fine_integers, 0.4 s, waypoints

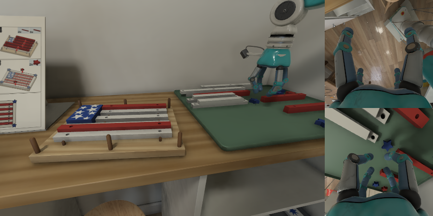R 305 -597 61, 1 -1 -100, -67 -74 0, 37, tips 0 -25 123, 25 0 123, 0 26 123, -25 0 123. L 332 248 203, 0 0 -100, 0 -100 0, 126, tips 0 73 123, 73 0 123, 0 -73 123, -73 0 123. Base. Head -38 24. Camera 149 -57 202, 72 -56 -41, -62 -79 0
30472,-59706,6122,29256,-11334,198,3747,0,-2536,12290,2523,0,12311,0,2551,12318,-2537,0,12308,33221,24845,20269,-31413,-3,32,12610,0,7273,12312,7280,0,12308,0,-7280,12308,-7278,0,12309,0,0,0,-6625,4203

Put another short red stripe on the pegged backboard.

27047,-71576,5876,25603,-18200,142,3759,0,-2464,12304,2481,0,12308,0,2529,12332,-2495,0,12320,33218,24849,20271,-31412,-4,19,12610,0,7274,12311,7282,0,12307,0,-7282,12307,-7281,0,12307,0,-9,1,-6619,4204
